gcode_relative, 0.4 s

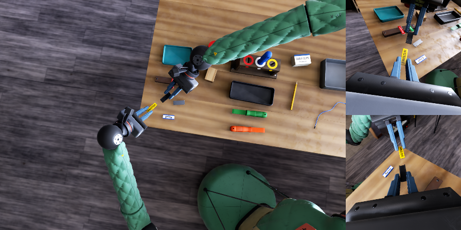R 772 -52 867, 0 75 -66, 100 0 0, 18. L 777 63 861, 4 -77 -63, -100 -4 -1, 14. Camera 608 80 1804, 9 -9 -99, -66 -76 1

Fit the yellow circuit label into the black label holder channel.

T1 G91 G1 X-0.2 Y0.4 Z-0.3 A0.0 B0.0 C0.0 S0.0
T2 G91 G1 X-2.5 Y-11.9 Z0.7 A-0.1 B0.0 C-2.0 S0.0
